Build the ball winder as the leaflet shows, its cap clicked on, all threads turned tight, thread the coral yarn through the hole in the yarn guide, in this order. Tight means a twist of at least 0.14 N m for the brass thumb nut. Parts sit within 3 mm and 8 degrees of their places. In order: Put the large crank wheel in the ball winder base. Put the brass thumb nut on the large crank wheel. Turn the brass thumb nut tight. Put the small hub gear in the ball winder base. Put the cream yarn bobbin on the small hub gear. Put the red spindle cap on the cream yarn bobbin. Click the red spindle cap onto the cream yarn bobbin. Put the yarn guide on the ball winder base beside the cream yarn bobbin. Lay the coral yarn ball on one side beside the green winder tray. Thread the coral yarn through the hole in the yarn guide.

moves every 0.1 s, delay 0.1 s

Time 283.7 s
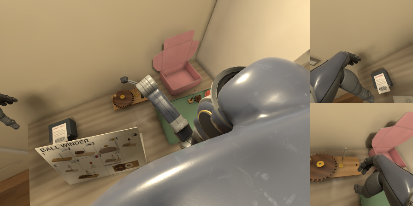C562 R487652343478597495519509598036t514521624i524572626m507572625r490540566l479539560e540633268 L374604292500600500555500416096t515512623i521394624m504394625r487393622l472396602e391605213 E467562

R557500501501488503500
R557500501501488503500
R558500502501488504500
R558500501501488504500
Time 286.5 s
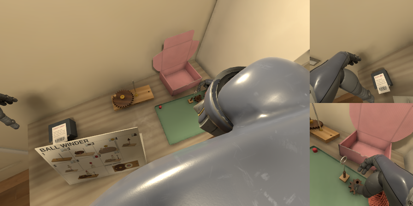C562 R578677361464590478447500585033t515523624i524571626m507571625r490540566l479539560e556622304 L374604292500600500555500416096t515512623i521394624m504394625r487393622l472396602e391605213 E467562

R500520497t501509498i500494499m500496499r500500499l500501499
R500520499t500497501i500501501m500501501r500500501l501500500
R501516499i500502500m500501501
R501510499l500500501
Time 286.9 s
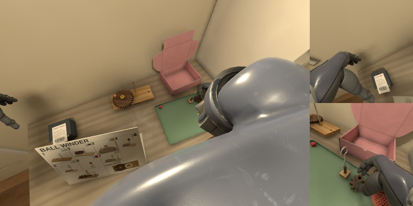C562 R578686360464590477446500584025t515528624i524567625m507568625r490540566l479539559e558622304 L374604292500600500555500416096t515512623i521394624m504394625r487393622l472396602e391605213 E467562

R500504499i500501500
hold
Rr500500499
hold
R500500499
Rt500502500i500499500m500499500
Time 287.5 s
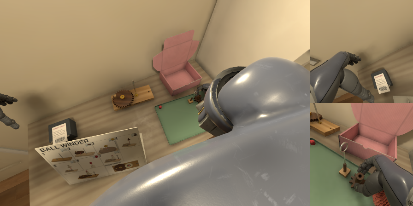C562 R578688360465591477446500584030t515524625i524569626m507569626r490540566l479539560e559622304 L374604292500600500555500416096t515512623i521394624m504394625r487393622l472396602e391605213 E467562

Rt500506500i500494500m500494500
hold
Rt500506500i500494500m500494500
Rt500505500i500494500m500494500
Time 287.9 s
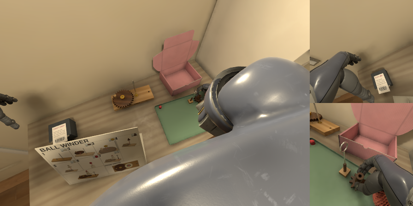C562 R578688360465591477446500584021t515529625i524565626m507565626r490540566l479539560e559621304 L374604292500600500555500416096t515512623i521394624m504394625r487393622l472396602e390605213 E467562

Rt500505500i500494500m500497500
Rt500503499i500498499m500498499
Rt501510497i499497499m499496498r500500499l500500498
Rt501516494i499494497m499493496r500500497l501500497
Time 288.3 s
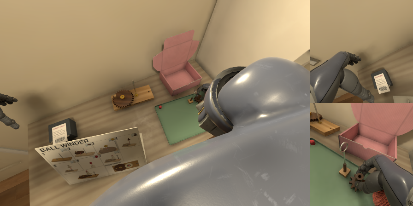C562 R578688360465591477446500584017t515530625i524561626m507562626r490540566l479539560e559621304 L374604292500600500555500416096t515512623i521394624m504394625r487393622l472396602e391605213 E467562

Rt501516495
Ri499492497m500491496r500500497l501501497
Rr500500497
Rt501515496i498491498m500492498l500500498
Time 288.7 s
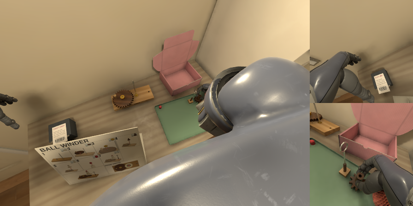C562 R578688360465591477446500584014t515532624i524561625m506561625r490540563l479539557e559621304 L374604292500600500555500416096t515512623i521394624m504394625r487393622l472396602e390605213 E467562

Rt501516495r500500497l500500498
hold
Rt502517495m500492497r500501497l500501498
Ri498491497l500501498
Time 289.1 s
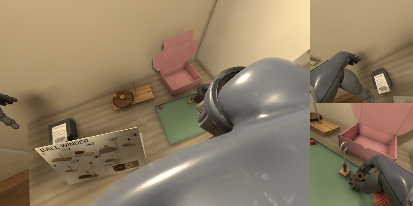C562 R578688360465591477446500584014t515532624i524561626m506561626r490540559l479540554e559622304 L374604292500600500555500416096t515512623i521394624m504394625r487393622l472396602e391605213 E467562

Rt502517494l500501498
R499499499m500491496r499501498l500501498
hold
hold
R500498499r500502499
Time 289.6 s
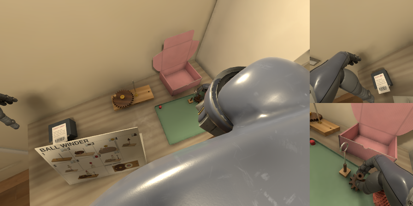C562 R578688360465591477446500584014t515532624i524561626m507561625r490541556l478542551e558622304 L374604292500600500555500416096t515512623i521394624m504394625r487393622l472396602e390605213 E467562

R500488499
R500475501
R498463507
R496455513
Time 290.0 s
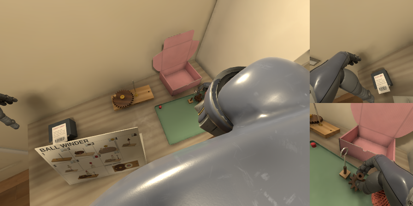C562 R578683360465591477446500584014t515532624i524561626m507561625r490543556l478542551e557622303 L374604292500600500555500416096t515512623i521394624m504394625r487393622l472396602e390605213 E467562

R495450516
R494448517500501501500
R494448518
R493448518500501500500
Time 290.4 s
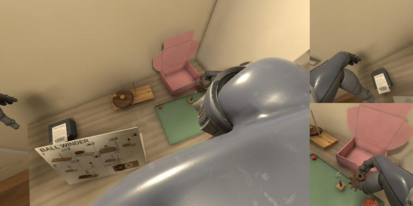C562 R576662367464591478447500585014t515532624i524561626m507561625r490543556l478542551e555621307 L374604292500600500555500416096t515512623i521394624m504394625r487393622l472396602e391605213 E467562

R485452515500501500500
R474458511500502501500
R460472505
R449486498500501500500t503517494i498490496
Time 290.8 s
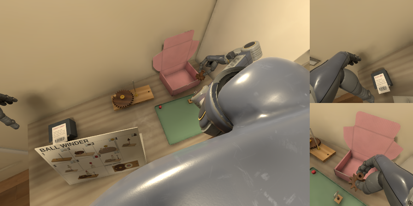C562 R569640374464591479449500586014t515532624i524561626m507561625r490543556l478542551e552617313 L374604292500600500555500416096t515512623i521394624m504394625r487393622l472396602e390605212 E467562

R445495494500501500500
R445498493500501501500
R446500493500502501500
R446500493
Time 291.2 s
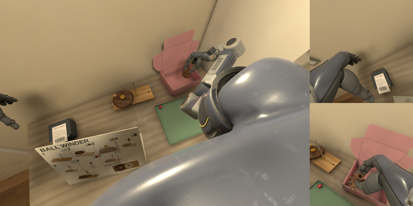C562 R545637373464591479450500587014t515532624i524560625m507561625r490543556l478542551e541624306 L374604292500600500555500416096t515512623i521394624m504394625r487393622l472396602e391605213 E467562

R446500493500501500500
R446500493500501500500
R446500493500501501500
R446500493500502501500
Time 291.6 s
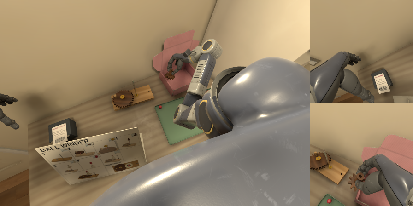C562 R520637371464591480452500588014t515532624i524560625m507561625r490543556l478542551e533628296 L374604292500600500555500416096t515512623i521394624m504394625r487393622l472396602e391605213 E467562

R446500493
R446500493500501500500
R446499494500501500500
R446500494500502500500
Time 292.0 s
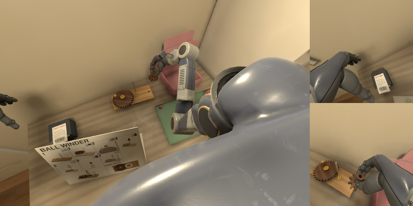C562 R496637368463591480454500589014t515532624i524560625m507561625r490543556l478542551e529630290 L374604292500600500555500416096t515512623i521394624m504394625r487393622l472396602e391605213 E467562

R449500494
R455499494
R467499495501501501500
R479499497
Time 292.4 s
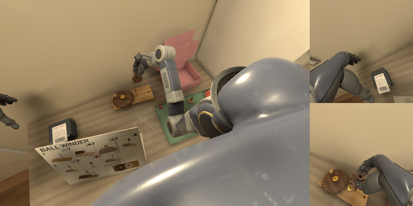C562 R473637365463591481455501589014t515532624i524560625m507561625r490543556l478542551e526630289 L374604292500600500555500416096t515512623i521394624m504394625r487393622l472396602e391605213 E467562

R491499498
R498499499
hold
hold
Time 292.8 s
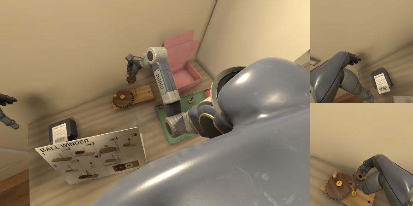C562 R467637365462591482456500590014t515532624i524560625m507561625r490543556l478542551e525630289 L374604291500600500555500416096t515512623i521394624m504394625r487393622l472396602e391605213 E467562

hold
hold
hold
R502499500
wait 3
R501501499
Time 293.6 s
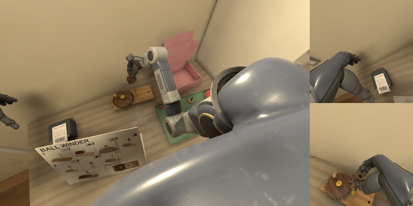C562 R467637365462591482456500590014t515532624i524560625m507561625r490543556l478542551e525630289 L374604291500600500555500416096t515512623i521394624m504394625r487393622l472396602e391605213 E467562

R502502500501498499500
R502504500
R501504500502498500500
R501505499
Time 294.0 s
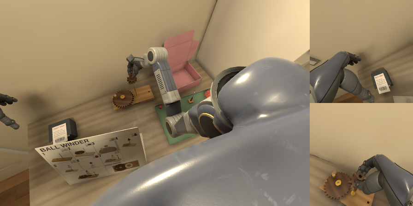C562 R467639365463591482454499589014t515532624i524560625m507561625r490543556l478542551e525630289 L374604291500600500555500416096t515512623i521394624m504394625r487393622l472396602e391605213 E467562

R501504499501499500500
R501504500
R501505500
R501505499
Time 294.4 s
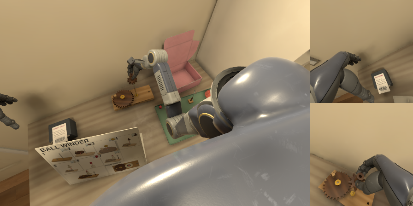C562 R467641365463591483453498588014t516532624i524560625m507561625r490543556l478542551e526630288 L374604292500600500555500416096t515512623i521394624m504394625r487393622l472396602e391605213 E467562

R502506499
R502499500
hold
R501500500
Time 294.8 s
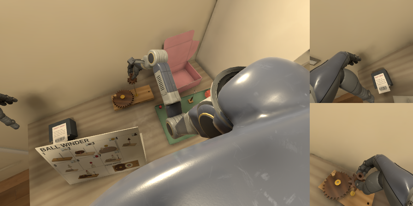C562 R467640366463592483453498588014t516532624i524561625m507561625r490543556l478542551e526630288 L374604292500600500555500416096t515512623i521394624m504394625r487393622l472396602e391605213 E467562

hold
hold
hold
R501495499500500499500
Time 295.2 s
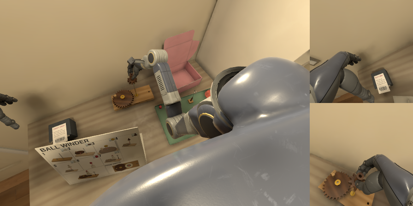C562 R467641366464592483453498588014t516532624i524561625m507561625r490543556l478542551e526630288 L374604292500600500555500416096t515512623i521394624m504394625r487393622l472396602e391605213 E467562

R501491499
R501490499
R501492498
hold
